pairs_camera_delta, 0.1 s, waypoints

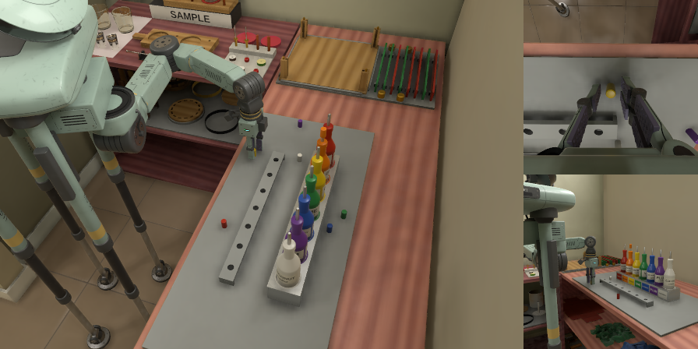R -26 -80 1347, 4 67 74, 31 -71 63, 33. Base. Camera 981, -4 -67 -74

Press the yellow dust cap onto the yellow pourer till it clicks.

position x=+0 y=-1 z=-1 rotation rx=+0.1 ry=+0.2 rz=-0.2 grip=-33 | base forward=+1 left=+0 turn_left=+0.0
